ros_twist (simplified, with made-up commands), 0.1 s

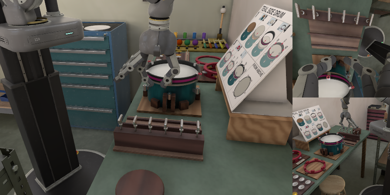R 537 168 179, -8 3 -100, -83 -56 5, 20, tips 0 -27 175, 30 124 157, 0 16 177, -30 123 158. Base. Camera 954 -342 468, -59 65 -47, 75 66 -2

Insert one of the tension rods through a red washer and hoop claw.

twist: {linear: {x: 0.005, y: -0.051, z: -0.010}, angular: {x: -0.06, y: 0.03, z: 0.02}}
gripper: {position: 0.015}
thumb: {thumb_x: 0.000, thumb_y: 0.017, thumb_z: -0.006}
index: {index_x: 0.000, index_y: -0.005, index_z: 0.015}
middle: {middle_x: 0.000, middle_y: -0.039, middle_z: -0.017}
ring: {ring_x: 0.000, ring_y: -0.030, ring_z: 0.018}
cmd_vel: {linear: {x: 0.000, y: 0.000}, angular: {z: 0.00}}
